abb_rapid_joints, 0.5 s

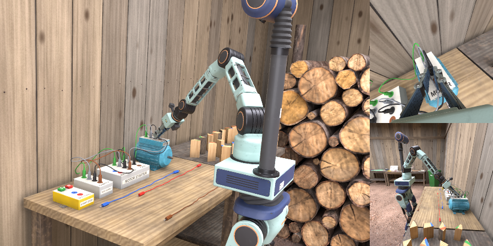R joints 48 48 23 96 -6 -8 -18, 679 -331 188, 72 -21 -66, -27 -96 1, 13. Torso joints 426. Base. Camera -438 1335 646, 49 -85 -19, -86 -51 6
MoveAbsJ [48.2,48.3,22.9,96.3,-5.8,-8.4,-18.2], vmax, fine, tool0;
g_MoveTo 13.2;
Set_torso [426.1];
Set_base [0.0,0.0,0.0];

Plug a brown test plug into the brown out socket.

MoveAbsJ [47.7,45.3,21.8,98.8,-4.8,-7.1,-17.6], vmax, fine, tool0;
g_MoveTo 30.9;
Set_base [0.0,0.2,0.0];
